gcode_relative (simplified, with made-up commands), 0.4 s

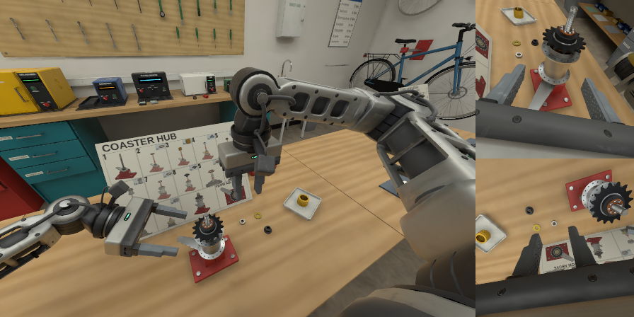R 335 -177 215, 0 -1 -100, 8 100 -1, 38. L 372 -11 124, -37 -85 -37, -92 40 0, 80. Base. Camera 119 -40 473, 74 -38 -56, -45 -89 0

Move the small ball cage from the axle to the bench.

T1 G91 G1 X1.9 Y77.7 Z4.3
